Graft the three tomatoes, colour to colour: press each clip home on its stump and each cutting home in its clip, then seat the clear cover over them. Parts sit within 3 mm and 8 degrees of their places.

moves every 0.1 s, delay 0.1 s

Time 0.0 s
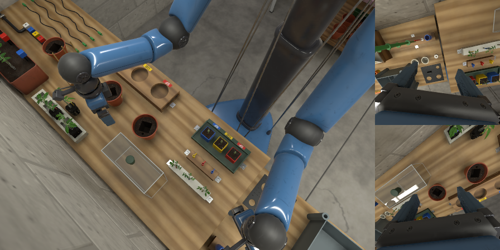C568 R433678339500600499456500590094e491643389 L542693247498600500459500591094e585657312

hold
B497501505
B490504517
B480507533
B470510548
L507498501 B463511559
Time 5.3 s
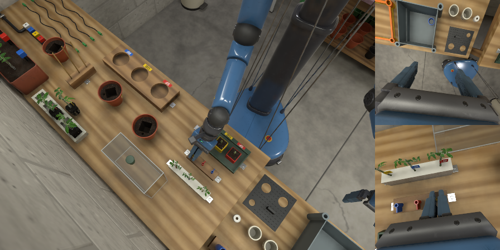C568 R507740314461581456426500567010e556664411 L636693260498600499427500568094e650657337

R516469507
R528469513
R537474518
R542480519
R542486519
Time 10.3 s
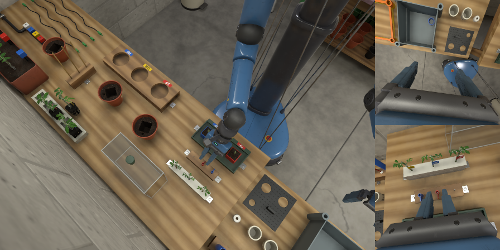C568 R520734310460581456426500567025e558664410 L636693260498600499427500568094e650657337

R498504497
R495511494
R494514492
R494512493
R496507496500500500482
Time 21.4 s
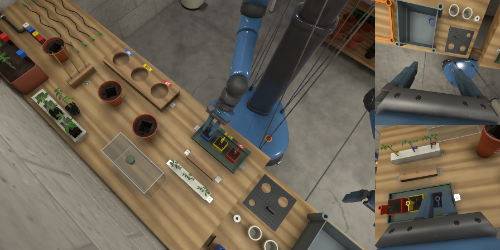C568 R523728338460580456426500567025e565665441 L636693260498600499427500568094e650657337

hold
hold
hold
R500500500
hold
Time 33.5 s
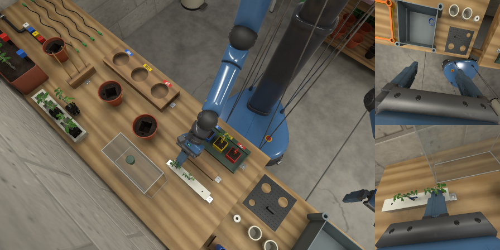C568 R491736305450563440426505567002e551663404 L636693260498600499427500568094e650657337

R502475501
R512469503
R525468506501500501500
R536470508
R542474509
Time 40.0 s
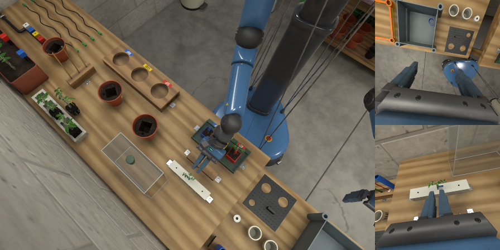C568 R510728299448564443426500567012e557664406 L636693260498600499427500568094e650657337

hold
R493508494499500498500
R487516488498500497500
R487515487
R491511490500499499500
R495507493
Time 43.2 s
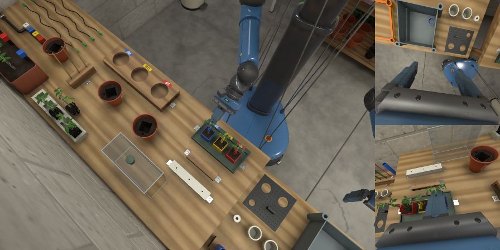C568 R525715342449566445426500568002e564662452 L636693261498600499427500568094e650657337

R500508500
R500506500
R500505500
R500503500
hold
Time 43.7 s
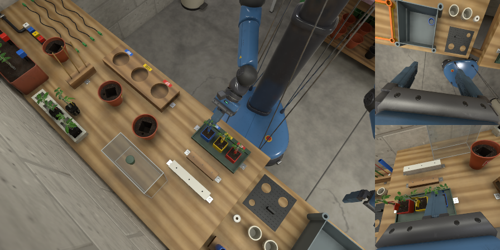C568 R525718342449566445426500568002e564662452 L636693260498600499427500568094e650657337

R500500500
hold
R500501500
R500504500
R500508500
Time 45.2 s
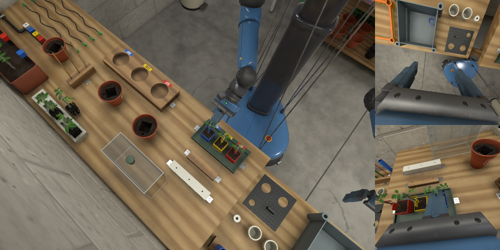C568 R525720341449565444426500568006e564662451 L636693260498600499427500568094e650657337

hold
hold
hold
hold
hold
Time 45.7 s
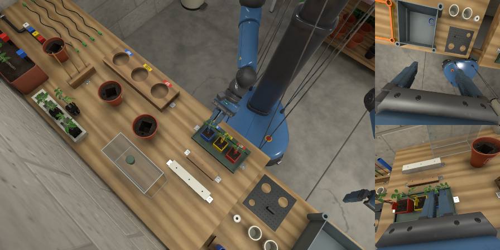C568 R526720342449566445426500568013e564662451 L636693260498600499427500568094e650657337

R507490508
R515478517
R517467522501501499500
R513460522502502498500
R499458512502503498500
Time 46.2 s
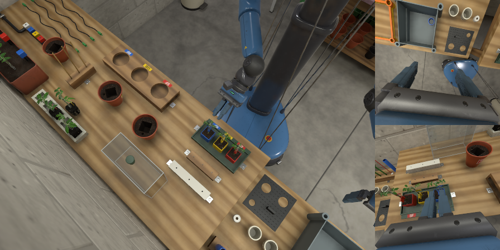C568 R532706350450568446427500569013e561659461 L636693260498600499427500568094e650657337

R483460500502503499540
R469466488502503498540
R461472480502503498540
R457478475502503499540
R456483474502503498533
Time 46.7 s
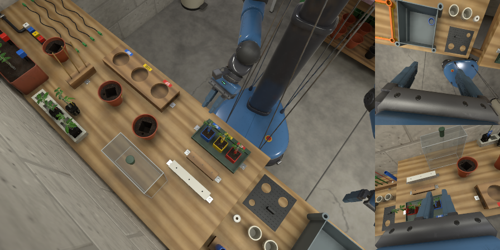C568 R515689343449571452431500573038e568663447 L636693260498600499427500568094e650657337

R455487473501503498500
R455490473501503498500
R455492472502503498500
R456494471502503499500
R456496471502503499500
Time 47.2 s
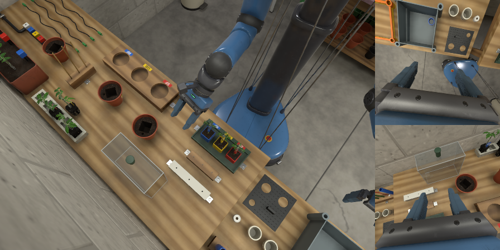C568 R490684328450575457435501576053e557665419 L636693260498600499427500568094e650657337

R456498471502503498500
R457500471502503498500
R457503471501503498500
R457508471501503498500
R459512472502503498500
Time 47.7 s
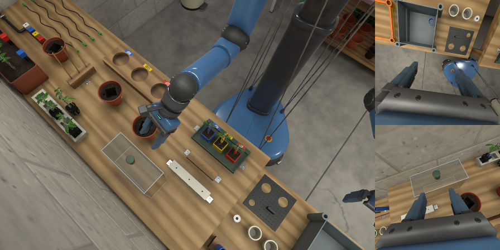C568 R463686310451579463440500580057e540658396 L636693260498600499427500568094e650657337

R469517478502503499500
R480521485
R491514493500501500500
R499504499
hold
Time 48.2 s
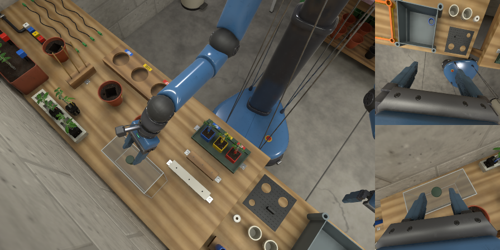C568 R455692304451580466442500582057e532652388 L636693260498600499427500568094e650657337

hold
hold
hold
R500501499
hold
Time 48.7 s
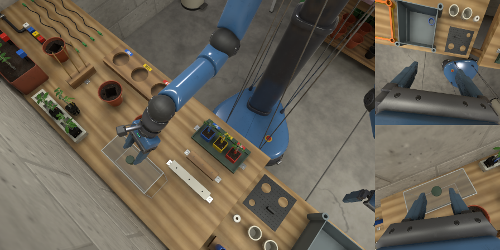C568 R455692304451580465442500582057e532653388 L636693260498600499427500568094e650657337

hold
hold
R495510495
R489520490
R488520490
R490515493500500500460
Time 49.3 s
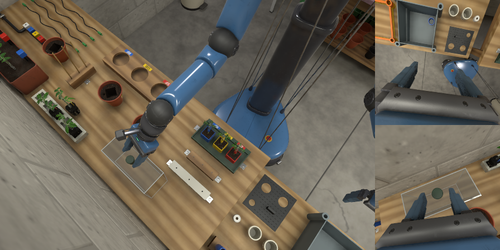C568 R452699301451580465442500582057e529649384 L636693260498600499427500568094e650657337

R494508496499500500460
R498503499499500500460
hold
R501499501500500500460
R500499500500500500469
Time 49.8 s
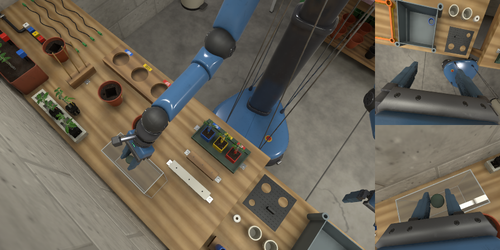C568 R450701300451580465442500582030e528648383 L636693260498600499427500568094e650657337

hold
hold
hold
hold
hold
hold
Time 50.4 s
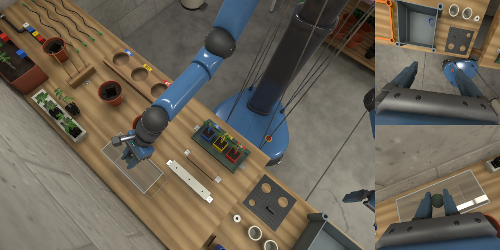C568 R450702300451580465442500582029e528648383 L636693260498600499427500568094e650657337

hold
R501498501
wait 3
R500485500
R500469500
R501456500
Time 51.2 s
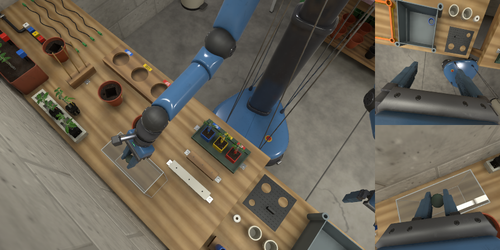C568 R450697300451580465442500582029e528648383 L636693260498600499427500568094e650657337

R502449501
R504446501
R509448503
R521455507
R533463510
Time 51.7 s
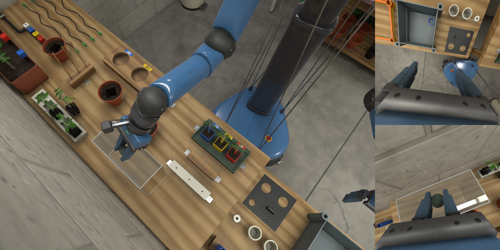C568 R455668302451580465442500582029e529648382 L636693260498600499427500568094e650657337

R543476513
R549485515
R552491517
R551493516
R551495516
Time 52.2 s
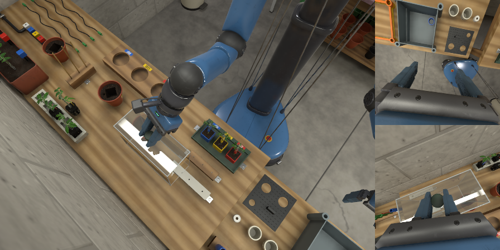C568 R478660309451580465442500582029e542656389 L636693260498600499427500568094e650657337

R551497516
R552499516
R552500517
R552500517
R552501516
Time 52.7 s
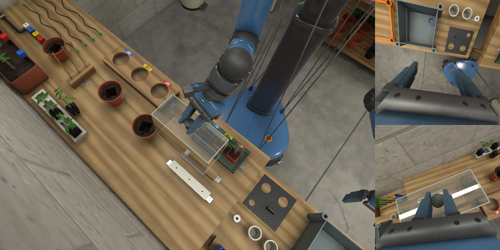C568 R506658318451580465442500582029e554662399 L636693260498600499427500568094e650657337

R552502516
R550502516
R543501514
R533501510
R518501505
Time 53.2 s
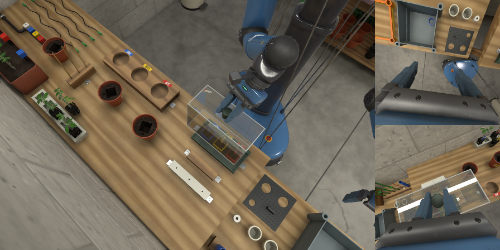C568 R532659326451580465442500582029e561664408 L636693260498600499427500568094e650657337

R506500502
hold
hold
hold
hold
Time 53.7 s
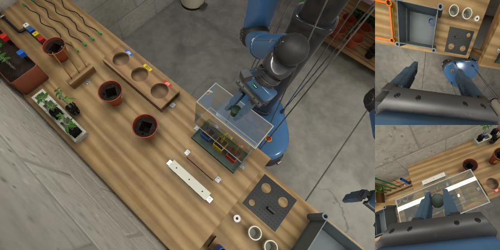C568 R535659327451580465442500582029e562664408 L636693260498600499427500568094e650657337

R501508501
R500519501499501500500
R500528502
R501535503499500500500
R501541503498499500500
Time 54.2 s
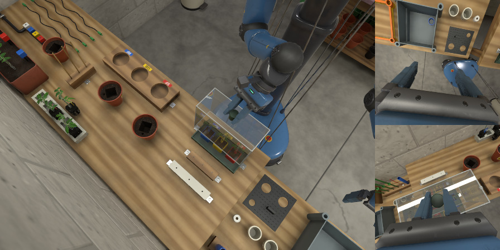C568 R535674327450579464443502582029e562665417 L636693260498600499427500568094e650657337

R500543503498499500500
R501540503498500500500
R501536503
R501528503499500500500
R501519502
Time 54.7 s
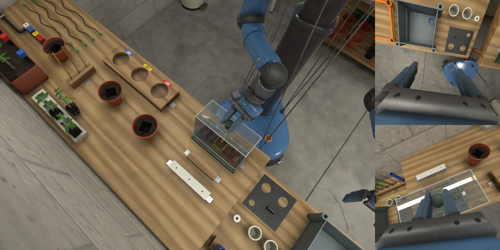C568 R535692329450578461443504582029e561666429 L636693260498600499427500568094e650657337

R500512501
R500506501
R500502504
R500501506
R499502504
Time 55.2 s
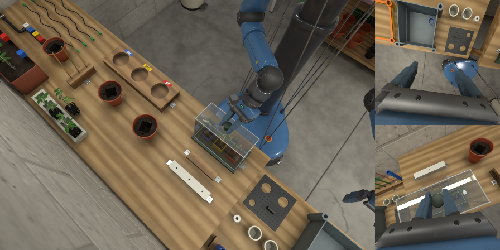C568 R535696330451578461443504582029e561666431 L636693260498600499427500568094e650657337

R498504500501500499500
R498504496503500499500
R499503494504501500500
hold
hold
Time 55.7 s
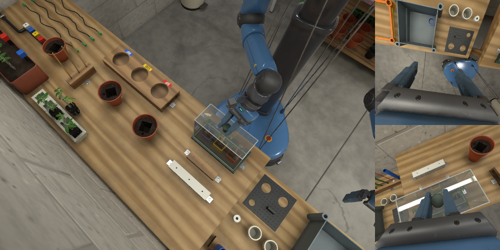C568 R535698328451580464443502582029e561666428 L636693260498600499427500568094e650657337

R500500501
hold
hold
R501502497502500500500
R501505494503500501500
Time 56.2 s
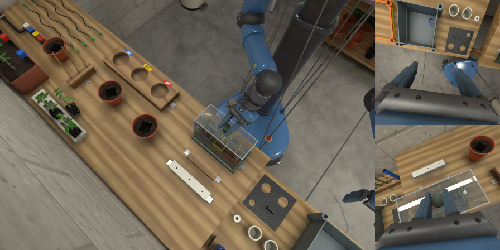C568 R535699328451580465443501582029e561666427 L636693261498600499427500568094e650657337

R501504496
R501502499
hold
hold
R501501500500500499521
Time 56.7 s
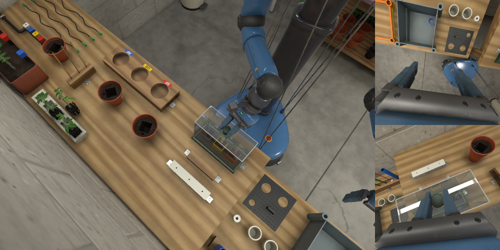C568 R535700327450580466443500582029e561666425 L636693261498600499427500568094e650657337

R501500500
R501499500
R502497501500500500540
R505492503500500500540
R507486506500500500540
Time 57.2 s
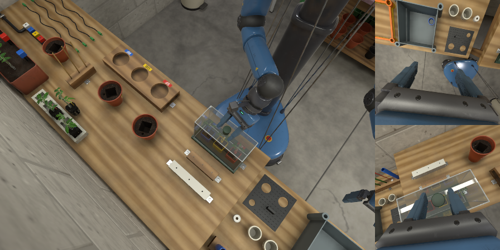C568 R536698327451580466443500582066e561666426 L636693260498600499427500568094e650657337

R511479508500500500528
R514474509
R512475509
R509480507
R505489504
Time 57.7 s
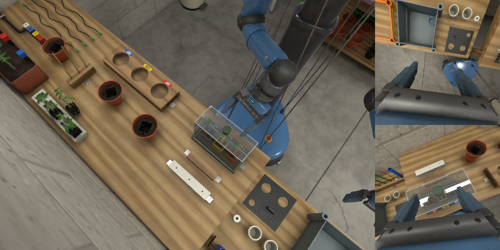C568 R542685332451580466443500582094e561666426 L636693260498600499427500568094e650657337

R502497501
hold
hold
hold
hold
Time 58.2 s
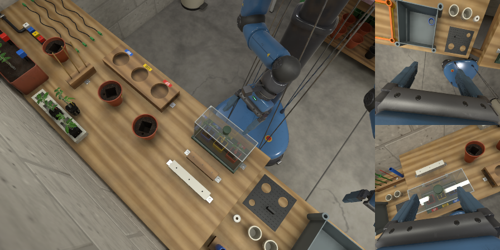C568 R542685332451580466443500582094e561666426 L636693260498600499427500568094e650657337

hold
hold
hold
hold
hold
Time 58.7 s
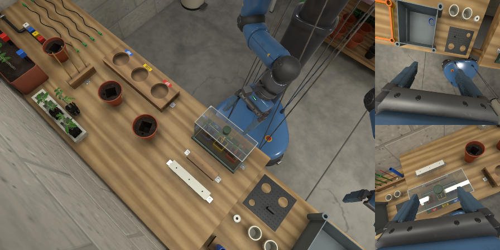C568 R542685332451580466443500582094e561666426 L636693260498600499427500568094e650657337

done
